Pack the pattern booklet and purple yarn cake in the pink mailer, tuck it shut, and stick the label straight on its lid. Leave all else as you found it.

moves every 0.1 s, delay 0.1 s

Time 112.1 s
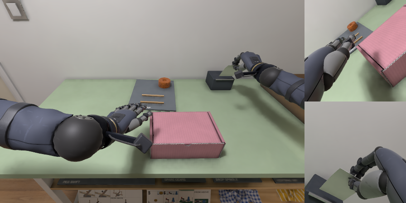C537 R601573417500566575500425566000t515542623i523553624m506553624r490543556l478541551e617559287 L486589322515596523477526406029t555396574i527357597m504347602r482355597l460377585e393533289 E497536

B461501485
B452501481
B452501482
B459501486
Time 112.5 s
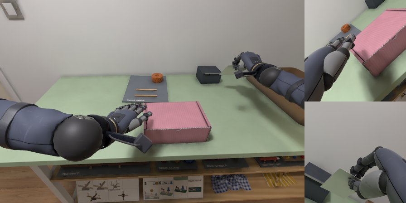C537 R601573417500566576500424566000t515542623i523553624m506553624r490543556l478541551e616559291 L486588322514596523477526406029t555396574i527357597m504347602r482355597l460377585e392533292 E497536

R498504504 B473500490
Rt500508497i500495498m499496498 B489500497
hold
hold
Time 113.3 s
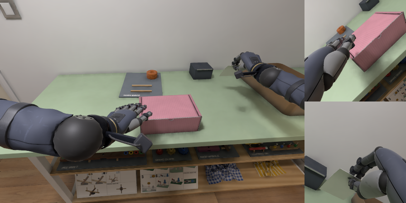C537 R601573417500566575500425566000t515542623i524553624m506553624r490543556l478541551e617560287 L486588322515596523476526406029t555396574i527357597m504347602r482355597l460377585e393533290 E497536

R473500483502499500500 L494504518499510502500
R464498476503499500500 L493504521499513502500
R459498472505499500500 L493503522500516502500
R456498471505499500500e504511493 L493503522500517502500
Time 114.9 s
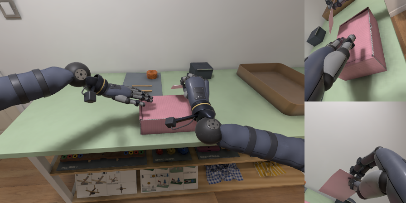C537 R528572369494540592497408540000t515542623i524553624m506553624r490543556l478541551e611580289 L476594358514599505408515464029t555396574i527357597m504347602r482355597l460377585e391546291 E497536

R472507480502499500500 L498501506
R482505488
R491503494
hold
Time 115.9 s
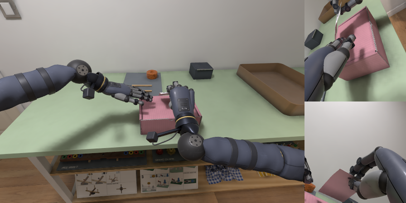C537 R517575362493537592497407537000t515542623i524553624m506553624r490543556l478541551e601587294 L475595360513599505406514469029t555396574i527357597m504347602r482355597l460377585e394548293 E497536

hold
hold
R499502502500500501500 L501500502500501500500
R499505504500500502500 L502501503
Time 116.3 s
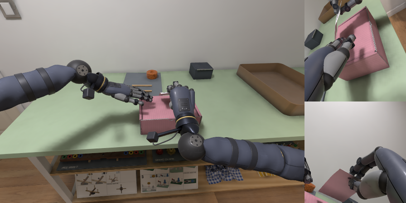C537 R518575362493537592497407537000t515542623i524553624m506553624r490543556l478541551e602587294 L475595360513599505406514469029t555396574i527357597m504347602r482355597l460377585e394548293 E497536

R499508505500500503500e498501501 L503501503
R499510504500500503500e498503500 L503501504500501500500
R499510501
R500512498t500507498 L503500501
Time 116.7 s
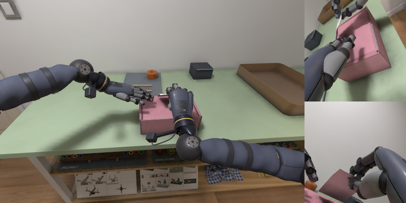C537 R517579364492537592501407537000t515542623i524553624m506553624r490543556l478541551e601588294 L476595362513599504406514470029t555396574i527357597m504347602r482355597l460377585e395549295 E497536

R501513495 L504500501
R501515493 L507501502
R500515493 L511502503
R500515494 L515503503e511497507
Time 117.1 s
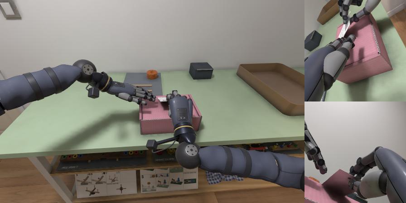C537 R517585361492537592501407537000t515541623i524552624m506553624r490543556l478541551e601592292 L479596362513599504406514470029t555396574i527357597m504347602r482355597l460377585e397549296 E497536

R501513495 L521505504e515498509
R501511496 L525508506e519501511
R500507497 L523513506
R500502499 L518515505
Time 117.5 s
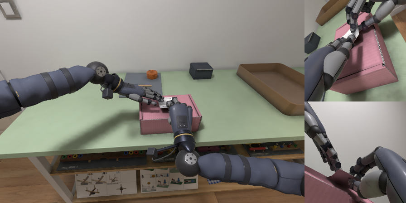C537 R517590359492537592501407537000t515541623i524552624m506553624r490543556l478541551e601595290 L488599365513599504406514470029t555396574i527357597m504347602r482355597l460377585e404549300 E497536

L510516503
L505515501
L502513500
L501513500
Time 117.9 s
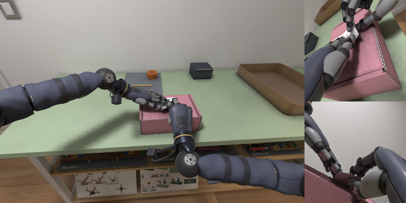C537 R517591359492537592501407537000t514541623i524552624m506553624r490543556l478541551e601595290 L493604366515599505406515470031t555396574i526355594m504345599r482355597l460377585e408552302 E497536

R500500500t500509497i498495498m500497499 Lm500502503
L500509500t499500500r500502502
Li500504504m500504505
Lt500500501i500504505r500502503
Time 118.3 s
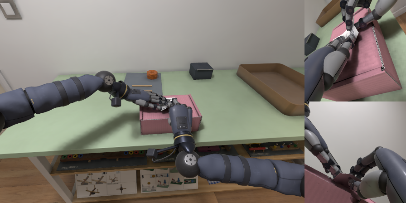C537 R517591359492537592501407537000t514541623i523552624m506553624r490543556l478541551e601595290 L493605366517598506406518470032t555396574i527353593m505343598r482354596l460377585e407554302 E497536

Rt501510497 L500508499t501500501i500505506m499505506
Lt500500501m499506507r500503503
Rt501507498i500496499 Lt502501500i500506507m499507508
Rt500502499i500498499m500499499 Lt503501500i500506507r500503503
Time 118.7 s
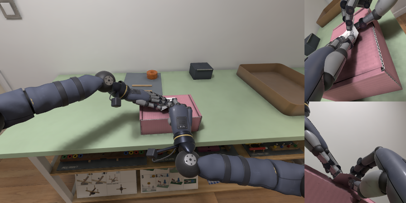C537 R517591359492537592501407537000t514541624i523553624m506553624r490543556l478541551e601595290 L493605366517598506406518470031t554396575i527354594m505344599r483354596l460377585e407555302 E497536

R500499501499500500500t500499500i500501500m500501500 Li500507507m499507508r500503504
R500498502t500498500i500502500m500502500 Li500507507m499507508r500502503
R501498502498500500500t500497500i500504500m500504500 Lt503501500i500507507m499507508
R501499503t500496499i500505500m500505500 Lm499507508
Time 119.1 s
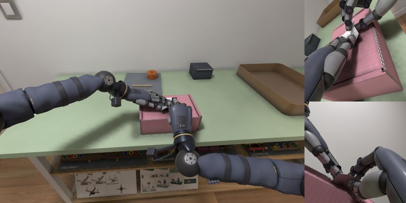C537 R517590360492538592501408538001t514538624i523554624m506554624r490543556l478541551e601595290 L493605367517598506406519470030t555396574i527356595m505345600r483355598l460377585e407555302 E497536

R501499503498500500500t501491500i500509501m500509501r500498504l500500503 Li500505506m499508508
R500498503498500500500t501490500i500508501m500508501r500499504l500499503e501494503 Lt504502500i500505506
R500499503498500500500t502491500i500506501r500498507l501498506 Li500506507m499508508r499502502
R500500502498500500500t502494500r500500504l500499503
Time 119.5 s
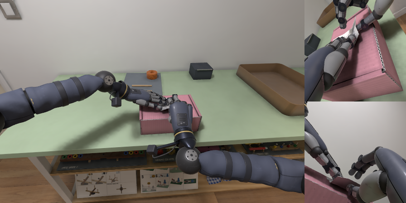C537 R517589360492541591501409541020t514528624i523563625m506563625r490542559l478541554e601593291 L493605367517598506406519470030t556396574i527357597m505346601r483355598l460377585e407555303 E497536

R500500501498500500500i500502500m500501500r500500504l500500503 Lt502501500m499508509
R500500499t502499500r500500502l500500502 Li499505506
R500500497499500500500t502501500r500500502 Lt498499500i499505505r500501502
R500500496498500500500t502502500 Lt497499500m499509509
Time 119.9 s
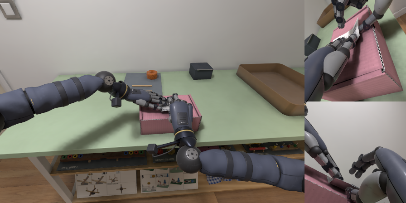C537 R518589360492542590501410543026t514524624i523565625m506565625r490541564l478540557e601593291 L494605366517598507406519470031t559397574i527357598m504346601r482356598l460377585e407555302 E497536

R500500496t502503500r500499501l501500501
R500500495t501503500r500499501 Li499504504m499509509r500504504
R500500495498499500500t501504500 Lm499509510r500505505
R499499496t500504500r500500501 Lr500504504
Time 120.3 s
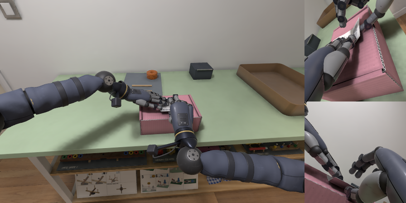C537 R518590359492544589501410544025t516525625i523565625m506565625r490540565l479539559e602593291 L494605366518598507406519471029t556396574i527358598m505346601r482356599l460377585e407555302 E497536

R499499497t500504499 Li499503504r500501501
Rt500505499 Li499503503r500500499
Li499503503m498508509
Li499503503m498508509
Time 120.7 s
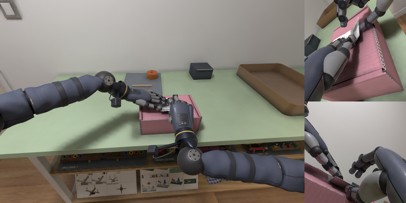C537 R518589358491545589500411545023t515527625i523565625m506565625r490540566l479540559e602593290 L494605366518598507406519471030t556396574i527357598m505346601r482355598l460377585e407555302 E497536

Lm498508508r500501501
Rt501503499 Lm498509510
R500500500497500500500 Li499503503m498509509
R500500500494500500500
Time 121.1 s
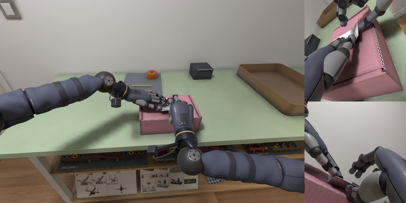C537 R518590358491546589500411546021t515529624i523565625m506565625r490540566l479540559e602593291 L493605366518598507406519471030t556396574i527357597m504345600r482355597l460377585e407555302 E497536

R500499500490500499500 Li499502503
R500499501486500499500 Lm498510510
R500500501484500499500e500487508 Lm498511511r501501502
R500500501483500499500t500501500 Li499504504
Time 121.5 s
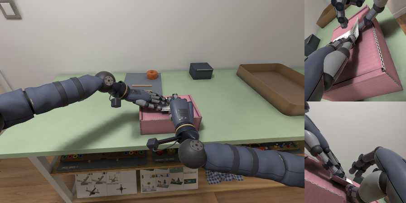C537 R518590358492560580500420560020t516530624i523565625m506565625r490540566l479540559e602590292 L493605366518598507406519471030t556396574i526357597m504345600r482355597l460377585e407555302 E497536

R500499502482500498500 Li500505505m499512511
R500499502483500498500t499500500
R500500500487500499500t499499500 Li500501501
R500500499490500500500t499498500 Li500501501
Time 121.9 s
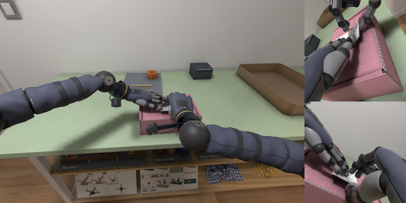C537 R518590358493578563498437578020t515530624i523565625m506565625r490540566l479540559e600585296 L494605366518598507406519471029t556396574i527358599m504347601r483355598l460377585e407555302 E497536

R500501499494500500500 Li500501500
R501501498497500499500 Lm499510511
R501501497
R501500496499500500500 Li500502502
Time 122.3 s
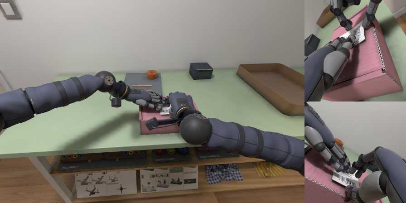C537 R518590356494582557498443582022t515529624i523565625m506565625r490540566l479540559e600583297 L494605366517598507406519471030t556396574i527357597m504346600r483355597l460377585e407555302 E497536

R500499495 Lm499513513
R501498493e502497500 Li500503503
R501496490e502494501 Lr500502501
R501495488 Lm498513513
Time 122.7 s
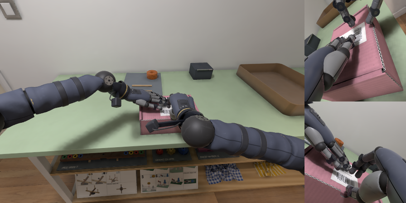C537 R518589353494583556498444583022t515529624i523565625m506565625r490540566l479540559e600583297 L494605366517598507406519471029t556396574i527358597m505346601r483355597l460377585e407555302 E497536

R501496490
R501497494 Lm498513513r500502503
hold
R500500500 Lm499514513
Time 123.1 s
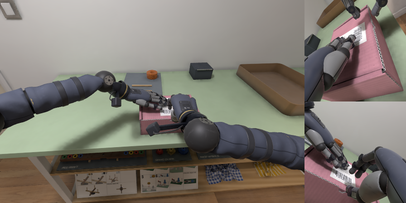C537 R518587349494582556498444583022t515529624i523565625m506565625r490540566l479540559e601581297 L494605366517598507406519471029t556396574i527358598m504346601r483356598l460377585e407555303 E497536

R500501501 Lr499501501
Li499501503
Lr499500500
Li500500501
R500502502 Li500499499
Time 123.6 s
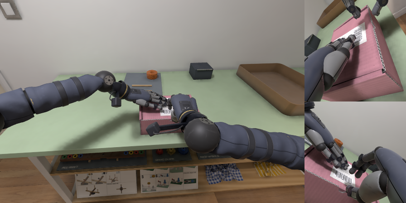C537 R518587349494583556498444583022t515529624i523565625m506565625r490540566l479540559e601581297 L494605366518598507406519471029t556396574i526358599m504347602r482356598l460377585e407555303 E497536

R500502503
hold
hold
R500501501 Lm499514514
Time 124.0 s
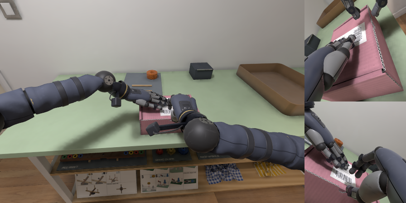C537 R518587349494583556498444583022t515529624i523565625m506565625r490540566l479540559e601581297 L494605366517598507406519471030t556396574i526356597m504346601r482355598l460377585e407555303 E497536

hold
R503498501 L498508500i500500499
R509494500 L498503500r501500500
R518486498 L499497497i501500499
R528477496 L499491491i501498497e499482498
R533472494 L499490482m500513511e493482495
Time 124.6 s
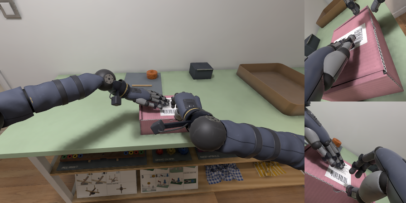C537 R521586348494583556498444583022t515529624i523565625m506565625r490540566l479540559e604579295 L494604366517598506406518471028t556396574i526358599m504348603r482355598l460377585e407553302 E497536

R535470493 L500493472m501511509e488484492
R532473494t500491500i500509500m500509500 L501501471i500497496m502506505
R526478495t500483500i500517500m500518500 L501509478m502503503
R519484497t500482500i500517500m500518500 L500514487499500501500m502501501
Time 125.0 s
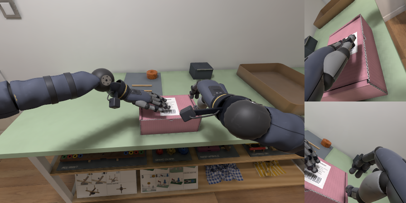C537 R537572345494583556498444583025t515527624i523567625m506567625r490540566l479540559e617571285 L494600356514599505406515470023t556396574i527359600m502358613r483355598l460377585e402547299 E497536

R513490499 L500516494m504501501r499500500
R508494500 L500515497m505502502
L501512499m505503503
Lm506503503
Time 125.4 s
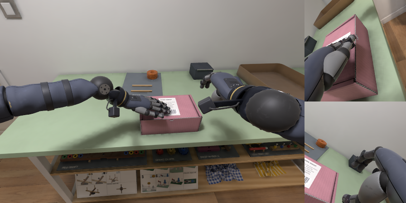C537 R543567344494583556498444583059t515510624i523584625m506584625r490540566l479540559e622568280 L494604353516598506407517469028t556396574i527358600m501349605r482355598l460377585e400548298 E497536

L501507499i500499498m505504504
Li500498497m505505505
R501500500 Lm505505505
Li500498497
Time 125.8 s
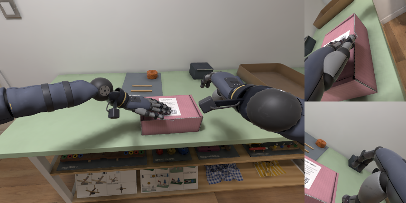C537 R543566344494583556498444583060t515509624i523584625m506585625r490540566l479540559e622568280 L494604353516598506406517469029t556396574i526358599m504346601r482355597l460377585e400549298 E497536

L500503499i500498496
L500499499i501498496m505506506
L496492498i501498496
L490483496i500500498m503506506
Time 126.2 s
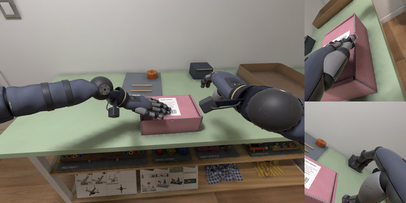C537 R544566344494583556498444583060t515509624i523584625m506585625r490540566l479540559e622567279 L493603352515599505406516469029t556396574i527358599m506347602r482355597l460377585e400548298 E497536

L481476494i500500499e487485489
L473472491i500500499m497497498
L465473488i500500499m496495496
L458475486i500497496m496495496
